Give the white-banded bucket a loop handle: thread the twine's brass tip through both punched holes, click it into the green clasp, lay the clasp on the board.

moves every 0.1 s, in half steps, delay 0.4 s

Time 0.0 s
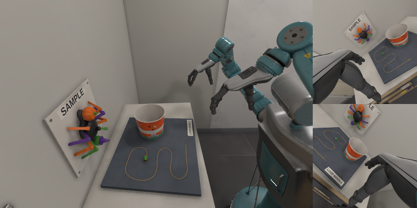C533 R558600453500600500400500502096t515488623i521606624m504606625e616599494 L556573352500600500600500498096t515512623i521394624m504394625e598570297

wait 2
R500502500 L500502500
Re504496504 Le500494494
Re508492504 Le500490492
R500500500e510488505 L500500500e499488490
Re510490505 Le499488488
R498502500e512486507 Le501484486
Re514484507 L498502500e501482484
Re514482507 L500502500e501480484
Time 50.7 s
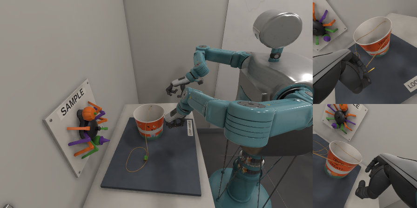C533 R520621456473596490404474513018t517524606i517570607m507544574e576578529 L518633401522596515597479489000t518462606i520449608m506456565e551563322

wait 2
B500505500
B500517500
B500532500
B500545500
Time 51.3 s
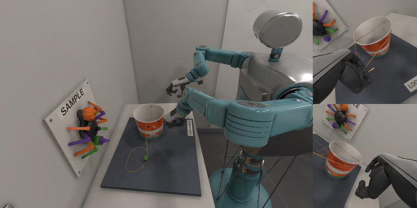C533 R520621456473596490404474513018t517524606i517570607m507544574e576578529 L517633401522596515597479489000t518462606i520449608m506456565e551562322

B500554501
B500558501
B500558500
B500553500
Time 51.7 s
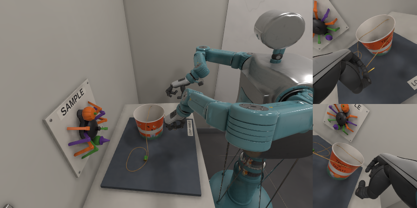C533 R519621450473596490404474513018t517524606i517570607m507544574e575578522 L517633395522596515597479489000t518462606i520449608m506456565e550562315

B500544500
B500531500
B500517500
hold
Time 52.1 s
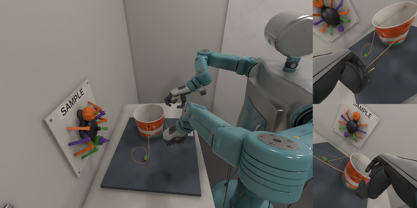C533 R517621427473596490404474512018t517524606i517570607m507544574e572578497 L514633372522596515597479489000t518462606i520449608m506456565e547562291

hold
hold
hold
hold
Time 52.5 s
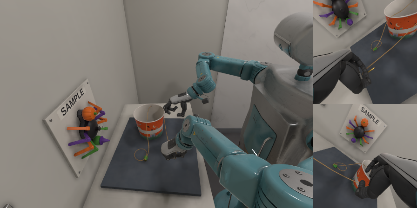C533 R514621409473596490404474512018t517524606i517570607m507544574e570578483 L512633354522596516597479489000t518462606i520449608m506456565e545562276

hold
Lt500497499i501504497m500499499
hold
hold
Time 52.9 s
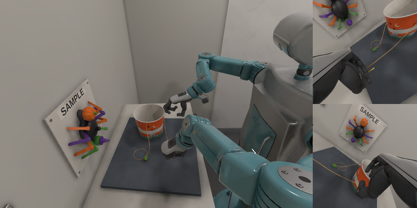C533 R515621410473596490404474513018t517524606i517570607m507544574e570578483 L512633355522596515597479489000t518462606i520449608m506456565e545562276

hold
hold
hold
hold
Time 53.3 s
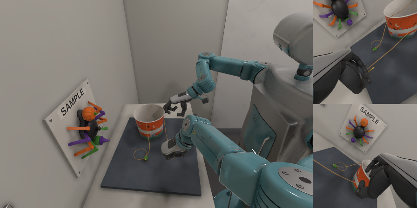C533 R515621410473596490404474513018t517524606i517570607m507544574e570578483 L512633355522596515597479489000t518462606i520449608m506456564e545562276

hold
hold
hold
R483502483502500496500 L498508494
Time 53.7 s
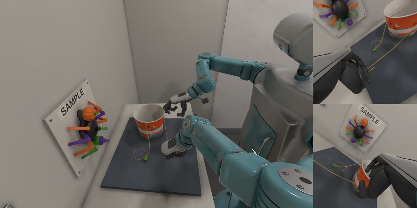C533 R514621410473596490404474513018t517524606i517570607m507544574e570578483 L512633355522596515597479489000t518462606i520449608m506455564e545562276

R462504464504502492500 L493516488
R438506444505502488500 L489526479
R422508429505502484500 L486532473
R415510421507502482500e440490395 L486536473
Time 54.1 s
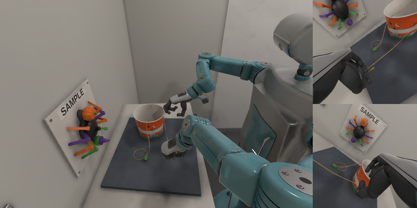C533 R514621410473596490404475513018t517524606i517570607m507544574e570578483 L512633355522596515597479489000t518462606i520449608m506455564e545562276

R415512421507502482500e447492387 L486538473
R420520429505502484500e459498392 L486536473500502500500
R428532440505502486500e470514400 L486534475
R444558465504502492500e482532427 L489526479
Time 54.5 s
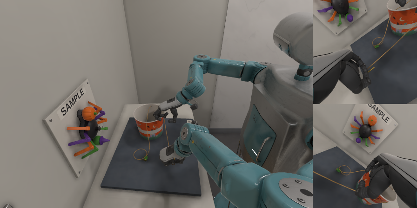C533 R501623397484598494402485513018t517524606i517570607m507544574e560578469 L510639350522596515597479489000t518462606i520449608m506455564e546565274

R457582489502500496500e491544454 L493516486
R464596502502500498500
R468600506502500498500 L500502500
R472594506500500498500
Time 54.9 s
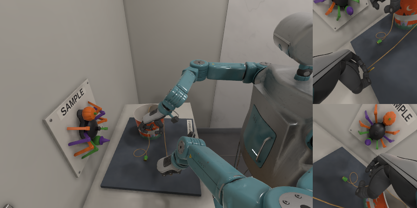C533 R487627385495600498401495514018t517524606i517570607m507544574e551578447 L507645346523596515597479488000t518462606i520449608m506455564e547570271

R474584506500500498500
R484554503
R492526500
R496508500
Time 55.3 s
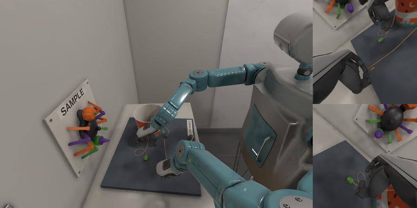C533 R479648383499600500401499514018t517524606i517570607m507544574e550588437 L506648344523596515597479488000t518462606i520449608m506455564e547571270

hold
hold
hold
hold
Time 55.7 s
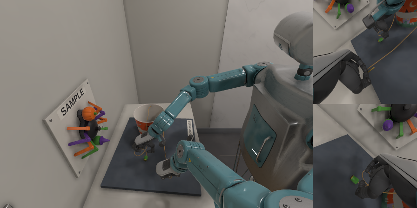C533 R476658384500600500401500514018t517524606i517570607m507544574e550595433 L506648344523596515597479488000t518462606i520449608m506455564e547571270

hold
hold
R502512500500502500500
R504524498
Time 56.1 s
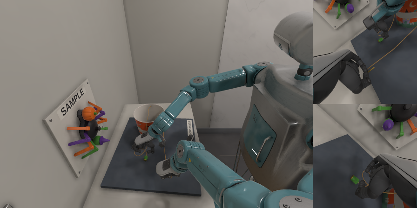C533 R476658384500600500401500514018t517524606i517570607m507544574e550595433 L506648344523596515597479488000t518462606i520449608m506455564e547571270

R504536496502502500500
R504540496502504500500
R504534496500502500500
R502524500
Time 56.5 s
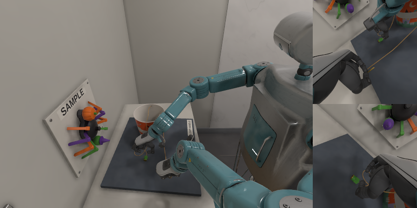C533 R476660384500600500401500515018t517524606i517570607m507544574e550596432 L506648344523596515597479488000t518462606i520449608m506455564e547571270

R500514500
hold
hold
R500500500
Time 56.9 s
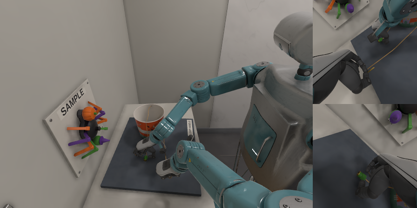C533 R477667383500600500401500517018t517524606i517570607m507544574e551600430 L506648344523596515597479488000t518462606i520449608m506455564e547571270

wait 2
Rt500505500i500495500
hold
Ri501495500
Ri501495500
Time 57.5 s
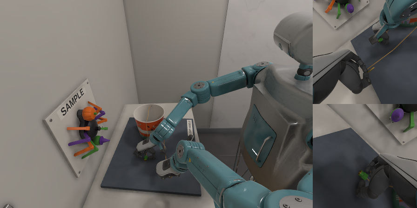C533 R477668383500600500401500517018t517524606i517570607m507544574e552601429 L506648344523596515597479488000t518462606i520449608m506455564e547571270

Ri501495500
Rt500502500i500495500
Rt500503500i500495500
Rt501500500i500499500
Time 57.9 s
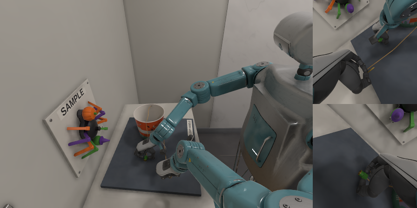C533 R477668383500600500401500517011t517528606i517565607m507544574e552601429 L506648344523596515597479488000t518462606i520449608m506455564e547571270

Rt501503498i501497498m500500498
Rt501506497i501495496m500500497 Lt501496498
Rm500500497
Rt500507497i501493497m500500497
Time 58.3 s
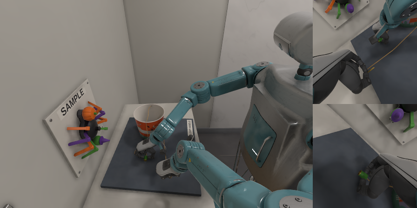C533 R477668383500600500401500517007t517530607i518560608m507544574e552601429 L506648344523596515597479488000t518462607i520449608m506455564e547571270

Rm500500497
Rm500500497
Rm500500497
Rt500508496i501491497m500500497
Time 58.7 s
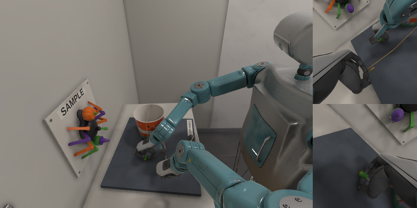C533 R477668383500600500401500517006t518531606i518560606m507544571e552601429 L506648344523596515597479488000t518462606i520449608m506455564e547571270

R500494500t501513493i503486493m500500497
R502486500t502517490i504483490m500500497
R508472504498500504500m500501498
R519458509497500510500t502518489i504482490m500501498
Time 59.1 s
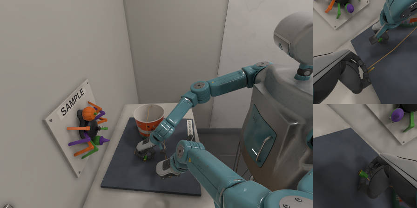C533 R477668383500600500401500517005t518532606i518560607m507544567e552601429 L506648344523596515597479488000t518462606i520449608m506455564e547571270

R535446514495500518500
R547444517493500522500
R557454521492498529500
R563468522490498531500
